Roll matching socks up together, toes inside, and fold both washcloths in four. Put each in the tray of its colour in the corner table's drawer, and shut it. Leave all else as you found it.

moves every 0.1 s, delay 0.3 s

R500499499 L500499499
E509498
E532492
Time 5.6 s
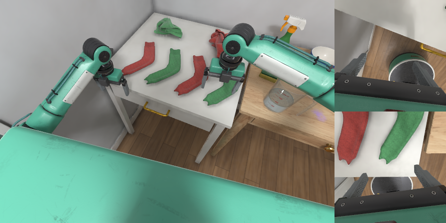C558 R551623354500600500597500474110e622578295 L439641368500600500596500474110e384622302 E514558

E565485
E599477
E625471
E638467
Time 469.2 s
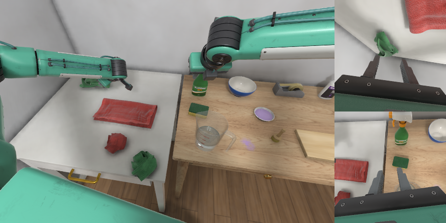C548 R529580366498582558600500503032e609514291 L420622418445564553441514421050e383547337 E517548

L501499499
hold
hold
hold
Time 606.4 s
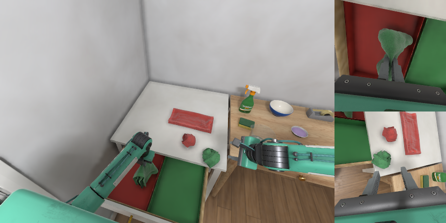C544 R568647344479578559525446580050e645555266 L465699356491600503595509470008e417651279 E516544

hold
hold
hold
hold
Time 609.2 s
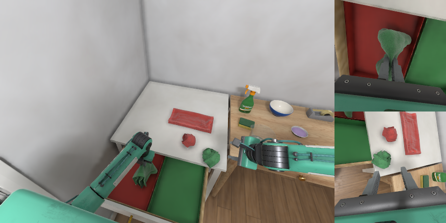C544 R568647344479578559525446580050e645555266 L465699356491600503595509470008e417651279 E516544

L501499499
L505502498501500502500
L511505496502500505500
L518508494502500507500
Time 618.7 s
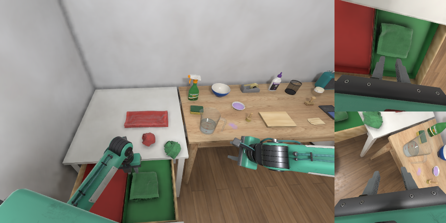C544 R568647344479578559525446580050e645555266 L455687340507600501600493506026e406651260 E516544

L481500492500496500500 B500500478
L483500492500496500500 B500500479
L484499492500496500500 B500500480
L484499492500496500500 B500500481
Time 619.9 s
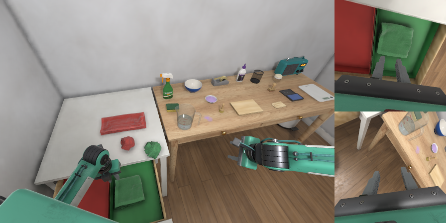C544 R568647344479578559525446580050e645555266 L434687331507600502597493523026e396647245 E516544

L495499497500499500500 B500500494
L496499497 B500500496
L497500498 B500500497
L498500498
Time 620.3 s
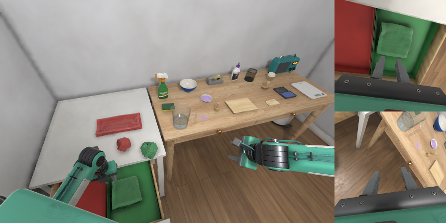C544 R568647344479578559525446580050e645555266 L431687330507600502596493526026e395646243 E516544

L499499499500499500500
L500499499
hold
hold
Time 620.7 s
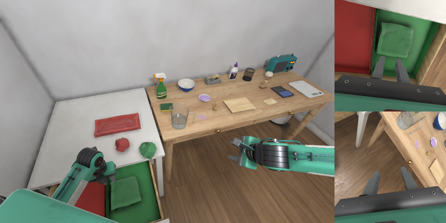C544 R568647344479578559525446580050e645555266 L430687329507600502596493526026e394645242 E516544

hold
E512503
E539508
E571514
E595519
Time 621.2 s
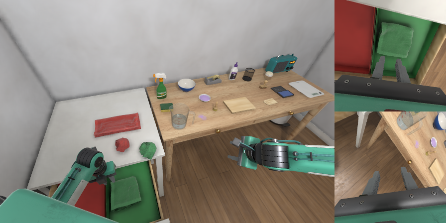C544 R568647344479578559526446580050e645555266 L430687329507600502596493527026e395646242 E516544

E599520
E582517
E551510
hold
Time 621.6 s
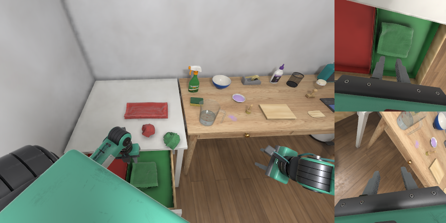C547 R598646320496578562547446570050e649554223 L461686345507600500600493499026e402644271 E533547

hold
hold
hold
hold
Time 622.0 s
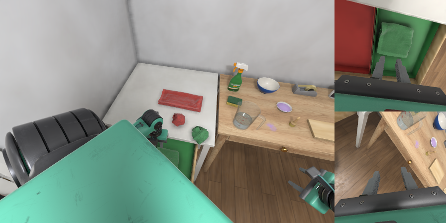C550 R615645295511578562562446557050e643553190 L488685351507600498597493476026e413644292 E546550

hold
L501497505501500500532
L503494511
L506492518502500501500
L508490523504501501500
L510487530505501501500
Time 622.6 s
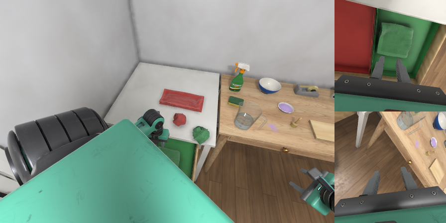C550 R615645295511578562562446557050e643553189 L489685352507600498597493476038e414644294 E546550

L511484535505501501500
L512483538505501501500
L513483537505501501500
L513483537505501501500
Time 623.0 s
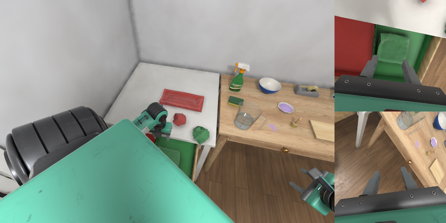C550 R615645295511578562562446557050e643553189 L492681361506600503597495475058e418644302 E546550

L513484537504500501500
L513485537502500501500
L513485537
L514486537499501500500
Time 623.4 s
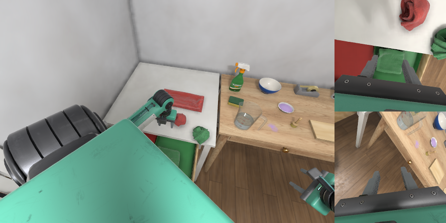C550 R615645295511578561562446557050e643553189 L498674378504599510596499473058e426643315 E546550

L514487536498501501500
L514487537497500501500
L513487537497500501500
L514487536497500500500
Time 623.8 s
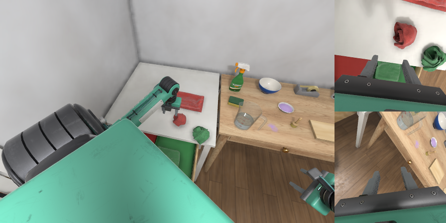C550 R615645295511578562562446557050e643553189 L504668394503599511596500473058e436640328 E546550

L514487535498500500500
L514486536498500501500
L513487535498500501500
L512488531498500500500
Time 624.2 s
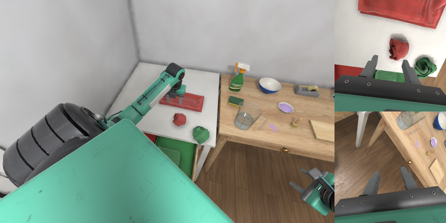C550 R615645295511578561562446557050e643553189 L510663409502600505596500473058e448633341 E546550

L510490525498500500500
L507491519
L505494513500501500500
L502496506
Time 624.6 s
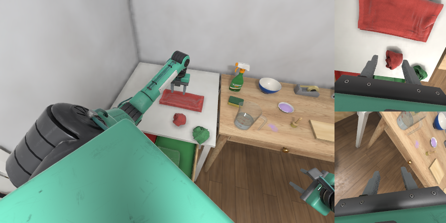C550 R615645295511578561562446557050e643553188 L516658424501600501596500473058e459624352 E546550

hold
hold
hold
hold
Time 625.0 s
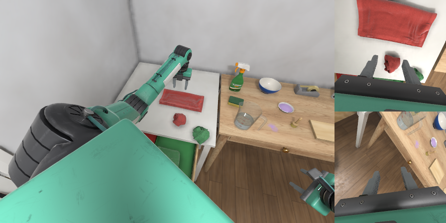C550 R615645294511578562562446557050e643553188 L519656430500600500596500472058e465619357 E546550

hold
L501499499
hold
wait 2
R499501499 L499501498
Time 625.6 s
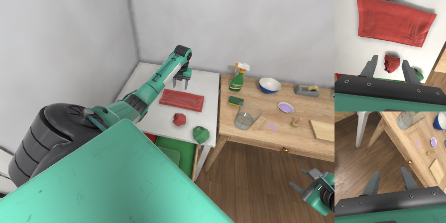C550 R615645294511578562562446557050e643553188 L519656431501600500596500472058e465619356 E546550

R499507499e500508502 L499507498e503506501
R500515499e500516502 L500515499e503514502
R500522499e500522502 L500522499e503520502
R500525499e500525502 L500524499e503521501
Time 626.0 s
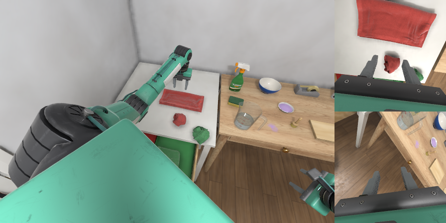C550 R615645295511578562562446557050e643553189 L519656430501600500596500472058e465619356 E546550

R499524499e500524502 L499523499e503520500
R499520499e500521502 L499520499e503519501
R499518499e500519502 L499518499e503518502
R499519499e500519502 L499518499e503518502
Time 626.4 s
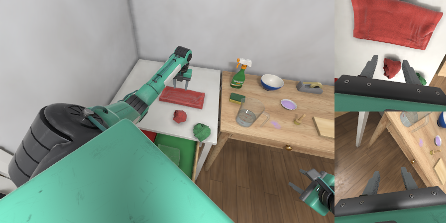C550 R615647294511578561562446557050e643553189 L519658430500600500596500472058e465618356 E546550

R499518499e500519502 L500518499e503518501
R500515499e500516501 L500515499e503517502
R500508499e500510501 L500508499e503513503
hold
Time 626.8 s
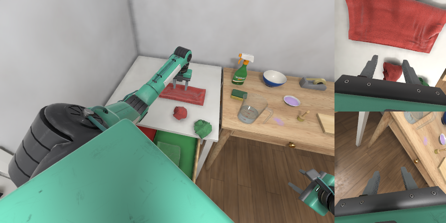C550 R615647295511578562562446557050e643554189 L519658431500600500596500472058e465618356 E546550

R499499499
hold
hold
hold
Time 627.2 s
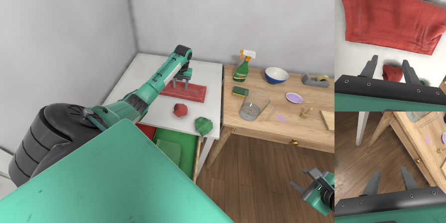C550 R615644295511578562562446557050e643553188 L519656431500600500596500472058e465619357 E546550

L500500502
L501501506
L503503510500500501500
L505504514
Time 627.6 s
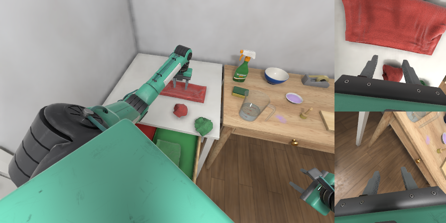C550 R615645295511578562562446557050e643553189 L519656431501600500596500472058e465619357 E546550

L506505518
L506506521
L505505520500499500500
L504504516
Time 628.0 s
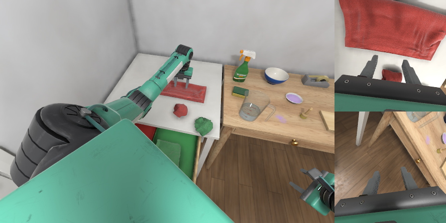C550 R615645295511578562562446557050e643553189 L521658436500600500596500472058e469616359 E546550

L503502511
L502502507
L501500504
hold
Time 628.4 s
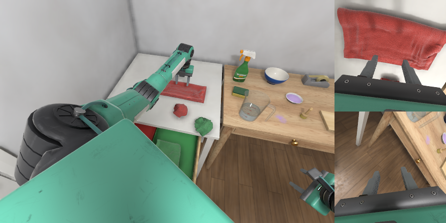C550 R615645295511578561562446557050e643553188 L523661444500600499596500473058e476608363 E546550

hold
hold
L499502499
L499506500
L499510501
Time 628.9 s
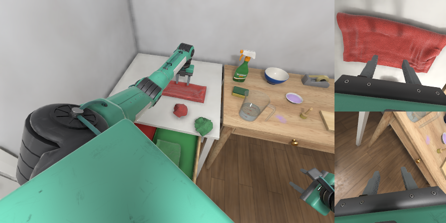C550 R615645294511578562562446557050e643553188 L524661446500600499596500473058e479605364 E546550

L499513502
L498517502501500500500
L498519502
L498518502
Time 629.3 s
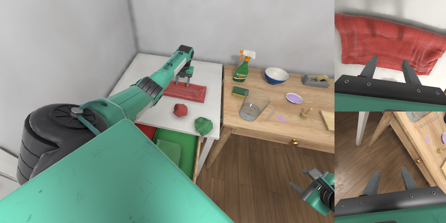C550 R615645295511578562562446557050e643553189 L524665447500600499596500473058e480604364 E546550

L499514501
L499510501
L498507500
hold
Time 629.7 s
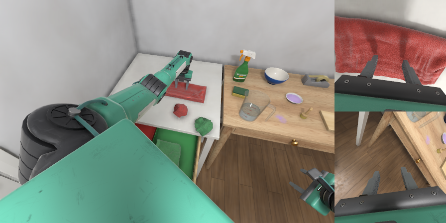C550 R615645294511578562562446557050e643553188 L523673448500600500596500473058e484601365 E546550

hold
hold
L499498497
hold
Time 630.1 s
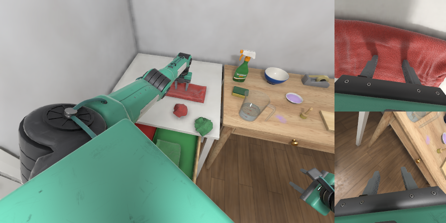C550 R615645294511578562562446557050e643553188 L523676449500600500596500473058e488596366 E546550

hold
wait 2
L499499497
L499501497
L499502497
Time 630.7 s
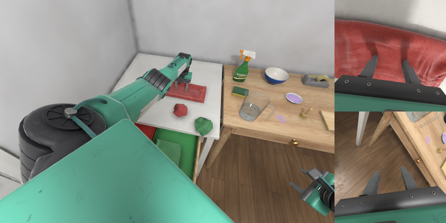C550 R615645294511578562562446557050e643553188 L523676449500600500596500473058e488596366 E546550

L498502497
L498501496
L498501496500501500500
hold
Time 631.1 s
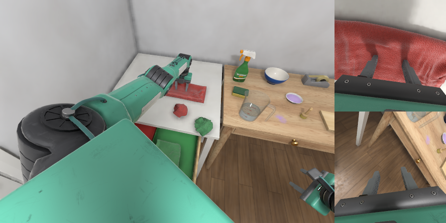C550 R615645294511578562562446557050e643553188 L524678449500600500596500473058e490593367 E546550

L498501496500500500500
hold
hold
L498501496500500500493
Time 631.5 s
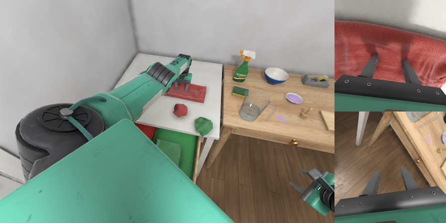C550 R615645295511578562562446557050e643553189 L524678449500600500596500472058e492590368 E546550

hold
L498502495
L497502495500500500493
hold
L497502496500500500493
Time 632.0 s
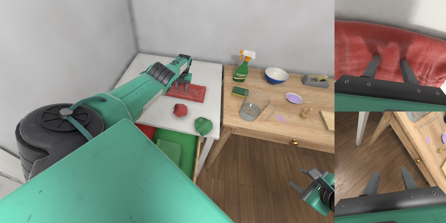C550 R615645295511578562562446557050e643553189 L524678450500600501596500472051e492590368 E546550

hold
L497502495500500500493
L497503495
L497503495500500500493
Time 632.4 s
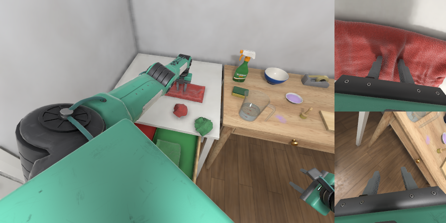C550 R615645295511578562562446557050e643553189 L524678450500600501596500472038e492591368 E546550

hold
L497502495499500500493
hold
L497503495500499500493
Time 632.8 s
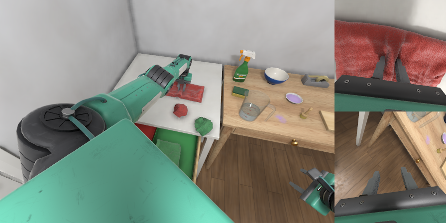C550 R615645295511578562562446557050e643553189 L524678450500600501596500472025e491593367 E546550

hold
L497503495500500500494
hold
L498503495499500501496
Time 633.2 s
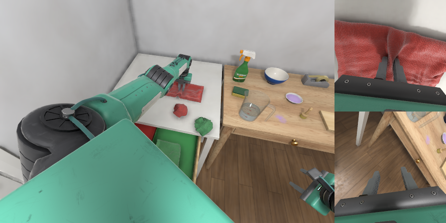C550 R615645295511578562562446557050e643553189 L524678450500600501596500472015e490593367 E546550

hold
hold
L498502496
L498503496500500500496
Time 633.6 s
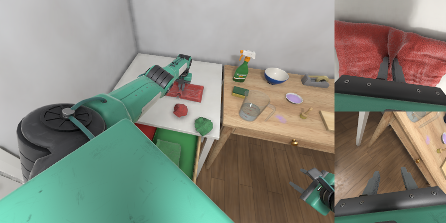C550 R615645295511578562562446557050e643553189 L524678450500600501596500472011e491593367 E546550

L498503495500500500504
L498502495
hold
hold
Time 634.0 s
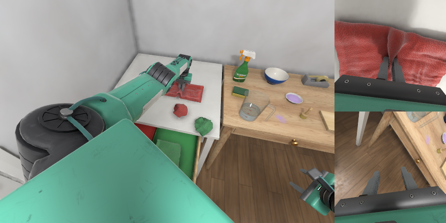C550 R615645295511578562562446557050e643553189 L524678450500600501596501472010e492590368 E546550

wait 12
R500497499 L498501495e504493501
R500492499e500492502 L498495495e504487501
R499484500e500484502 L498486495e502484500
R499476500e500478502 L498477496e502478500
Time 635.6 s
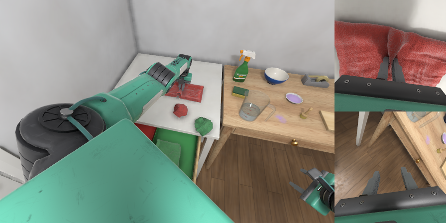C550 R615645295511578562562446557050e643553189 L524678450499600501596501472010e492591368 E546550

R499471499e500474501 L497470496500500500504e505468502
R499471498e500473501 L498468495e504469501
R499474498e500474502 L499470496e501476500
R500477499e500477503 L498475496e499482499
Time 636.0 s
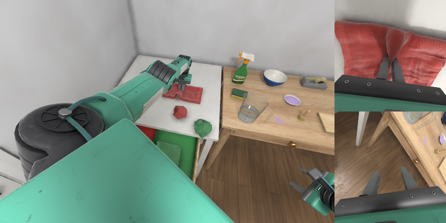C550 R615644294511578561562446557050e642553188 L523679449499600500596501472010e493588367 E546550

R499478500e500478503 L498477496e499483499
R499482499e500481504 L498480496e496490497
R499489499e500488503 L499487496e495499497
Le496504497
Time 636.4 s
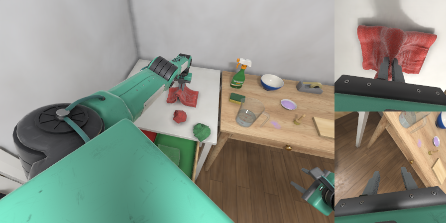C550 R615643294511578562562446557050e643552188 L523678449499600500596501472009e494585368 E546550

Le499503498
L499497496e500501499
Le500501499
hold
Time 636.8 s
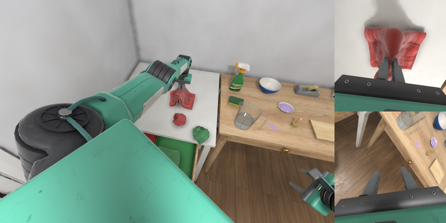C550 R615645294511578561562446557050e643553189 L523679449500600500596501472009e493589368 E546550

L498497496
hold
hold
L499494497e491519494
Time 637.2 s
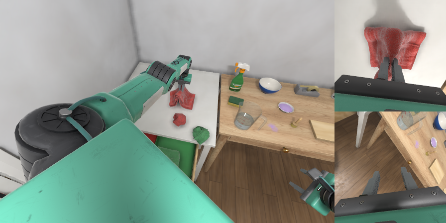C550 R615645294511578562562446557050e643553188 L523680449499600500596501472009e493589367 E546550

L498488495e482538488
L497484492e480537487
L495479492500499499500
L496474492
L494471493
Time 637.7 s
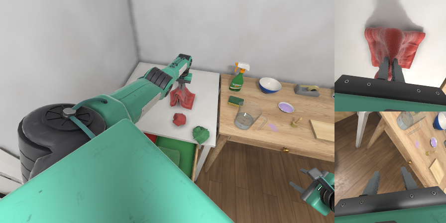C550 R615645294511578561562446557050e642553188 L523677449499600500596501472009e488598365 E546550

L488474493
L481479492e479509498
L475485491
L472490492
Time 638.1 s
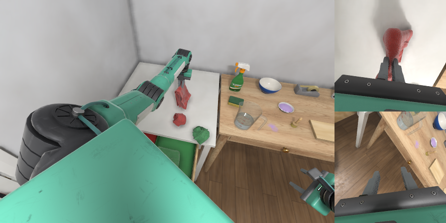C550 R615645294511578562562446557050e643553188 L522667446500600501596500472009e481608362 E546550

L471494492
L471494492
L471495490
L472496487
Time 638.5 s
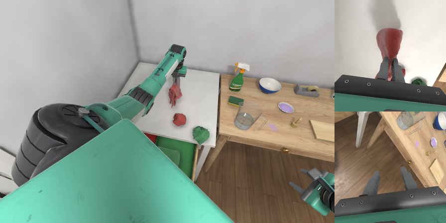C550 R615645294511578562562446557050e643553188 L512661444500600501596500472009e470614360 E546550

L475498482
L477499479
L479500477
L480501476499500500500
